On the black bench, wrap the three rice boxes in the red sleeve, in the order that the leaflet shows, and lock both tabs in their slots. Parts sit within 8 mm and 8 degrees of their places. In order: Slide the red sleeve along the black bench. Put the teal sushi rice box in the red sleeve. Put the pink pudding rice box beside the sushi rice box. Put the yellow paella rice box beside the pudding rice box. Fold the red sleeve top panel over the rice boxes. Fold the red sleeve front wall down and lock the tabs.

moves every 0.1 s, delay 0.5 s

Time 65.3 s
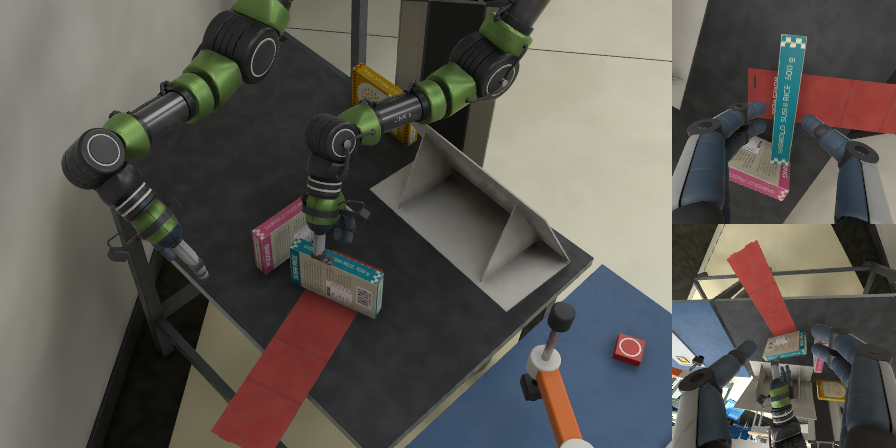C552 R437779449528596507433515573060t500461645i512538646m488538647e459736529 L498821486518598499453508412039t500529646i512473647m488472646e569767551

R531537555502500504500 L531487433511492503500
R532535556502500504500 L538484437510490504500
R531534557502500503500 L545482443506488504500
R532533557501500503500 L552480451501483503500
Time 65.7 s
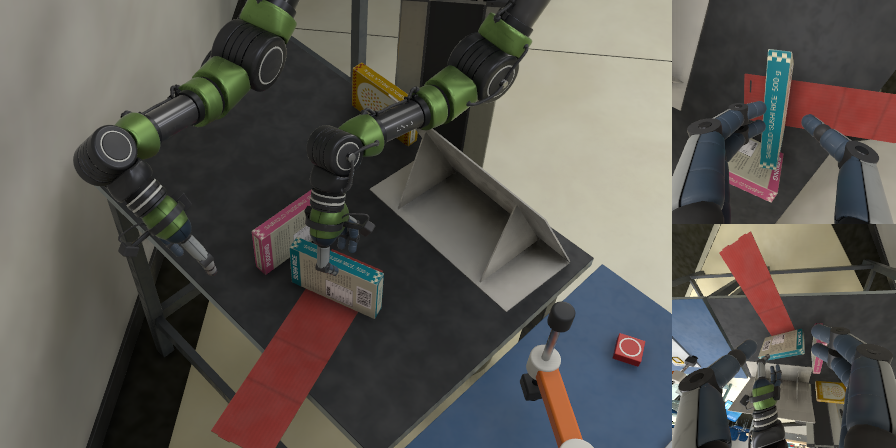C552 R441784455527596507432514572060t500461645i512538646m488538647e463747535 L500820477518598505456513411039t500529646i512472647m488472646e567763544

R532532556501500503500 L557480460496479502500
R530530553501500503500 L559481473491476501500
R528528550502500503500 L559482486487474500500
R527527549502501503500 L550486503485476498500
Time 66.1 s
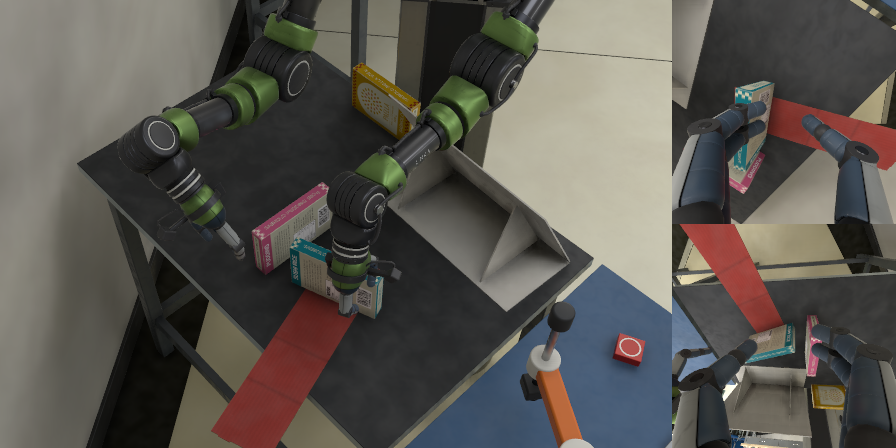C552 R452799475522597509432509573060t500461645i512538646m488538647e477771555 L511815451513597522465525410039t500529646i512472647m488472646e566742520

R529528552501501504500 L535491519484481497500
R528527550501501504500 L519496526486488497500
R525523545501500503500 L508499520
R517516531 L502500510
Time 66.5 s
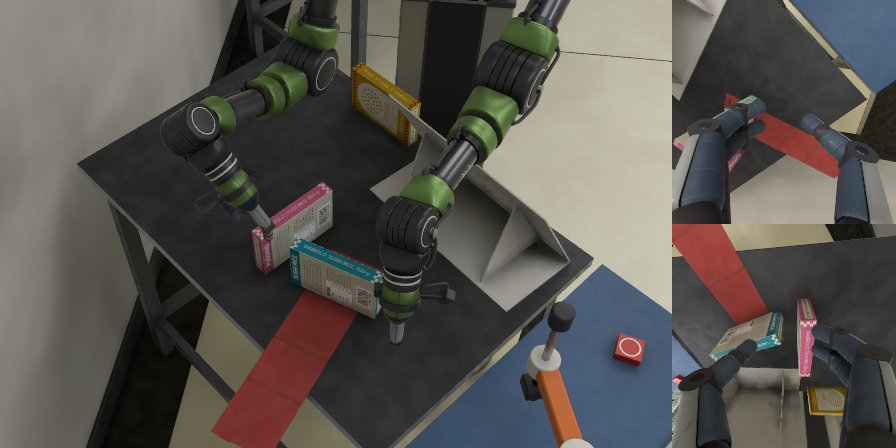C552 R463809494518598510432505573060t500461645i512538646m488538647e489781572 L530808437505598519488520403039t500529646i512472647m488472646e577750519

R510509517
hold
L500501500500500500500
hold
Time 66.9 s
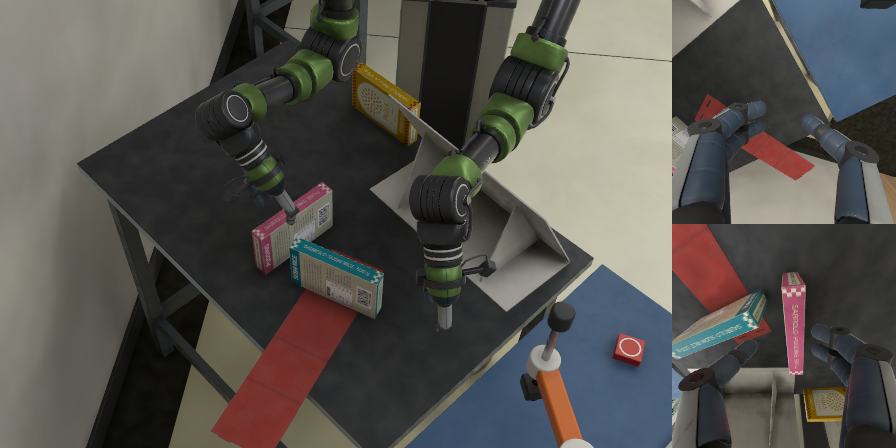C552 R472819511514598511432501574060t500461645i512538646m488538647e501786589 L542805442504600503510502400039t500529646i512472647m488472646e584765531

hold
hold
hold
R500501501
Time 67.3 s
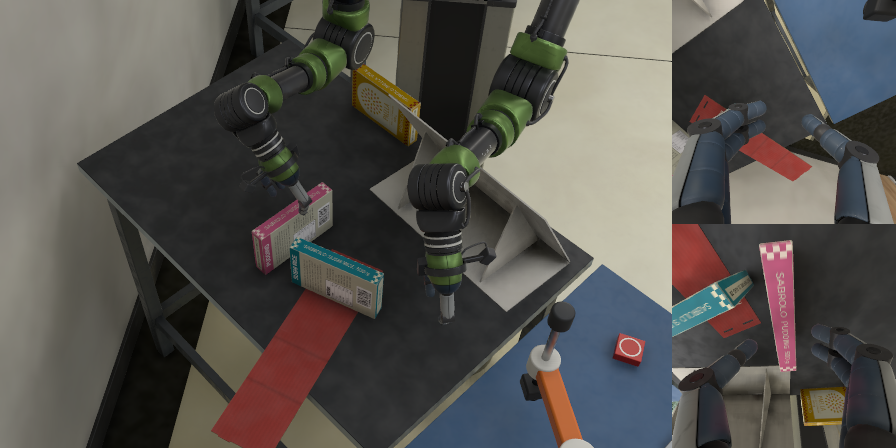C552 R475822517513598511432500574060t500461645i512538646m488538647e504786593 L542805443505600501510501401039t500529646i512472647m488472646e583765531

L501500501
hold
hold
hold
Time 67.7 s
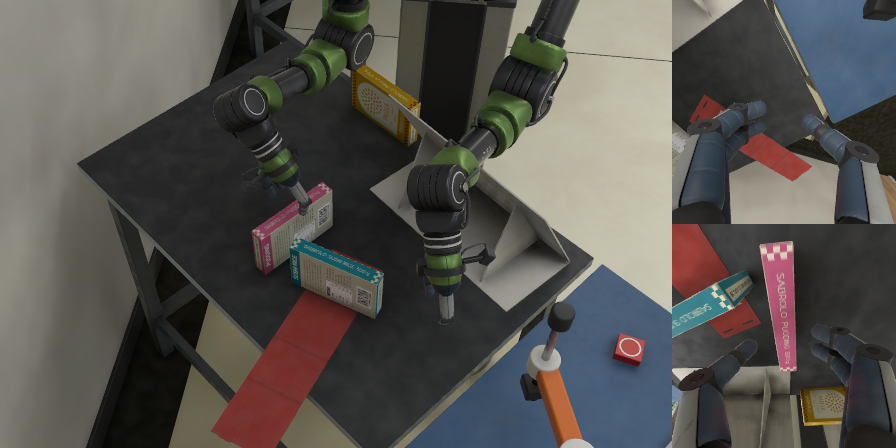C552 R475821517513598511432500574060t500461645i512538646m488538647e504786593 L542805443505600501510501401039t500529646i512472647m488472646e584765532

R503514503t500504500i500496500m500496500
R505528504500501501500t500512500i500488500m500488500
R506535505t500512500i500488500m500488500
R505531505t500512500i500488500m500488500
